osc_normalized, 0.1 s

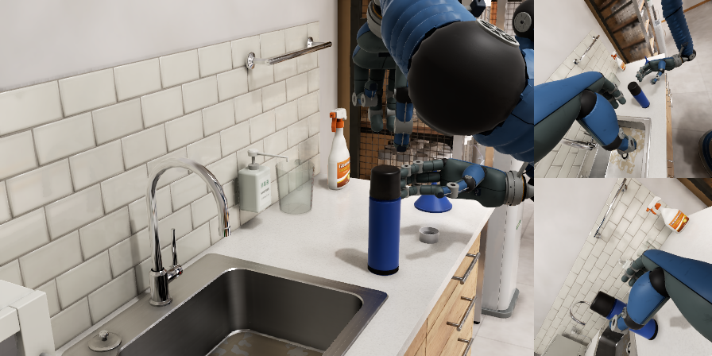R 603 -284 203, 49 87 1, 87 -49 0, 110, tips 26 7 198, 37 142 199, 7 142 199, -22 143 194. L 560 78 435, 0 0 -100, -54 84 0, 103, tips 26 -10 198, 41 -139 200, 11 -139 199, -18 -65 106. Camera 174 1207 743, 48 -82 -32, -87 -50 -3

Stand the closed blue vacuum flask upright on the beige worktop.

[0.000, 0.000, 0.000, 0.000, 0.000, 0.000, -0.42, 0.000, 0.000, 0.000, 0.000, 0.000, 0.000, 0.000, 0.000, 0.000, 0.000, 0.000, 0.000, 0.000, 0.000, 0.000, 0.000, 0.000, 0.000, -0.34, 0.000, 0.000, 0.000, 0.000, 0.000, 0.000, 0.000, 0.000, 0.000, 0.000, 0.000, 0.000]
